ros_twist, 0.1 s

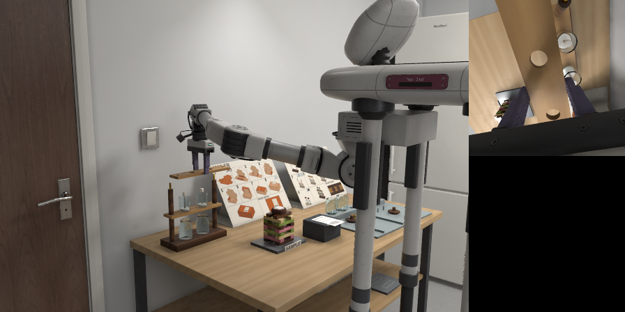R 850 78 1083, 0 0 -100, 100 -3 0, 53. Base. Camera -401 1156 1419, 69 -70 -17, -71 -70 -1

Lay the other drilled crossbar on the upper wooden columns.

twist: {linear: {x: 0.140, y: -0.008, z: -0.019}, angular: {x: 0.00, y: 0.00, z: 0.00}}
gripper: {position: 0.043}
cmd_vel: {linear: {x: 0.000, y: 0.000}, angular: {z: 0.00}}
